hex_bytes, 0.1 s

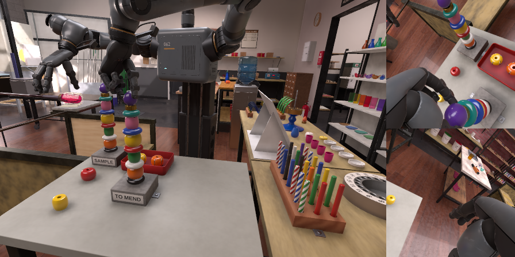R -473 93 729, 0 100 0, -43 0 -90, 96, tips 17 -13 122, 29 106 123, 6 107 125, -18 107 121. L -176 89 547, 33 91 -24, 84 -40 -38, 17, tips 16 -23 123, 26 -69 125, 6 -44 68, -13 -40 60. Camera 401, 1 31 95, 100 -3 0

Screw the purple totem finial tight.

80080080080080080000080080080080080080080080080080080080080D7F67F48286EDA7AFA6800800800800800800800800800800800800
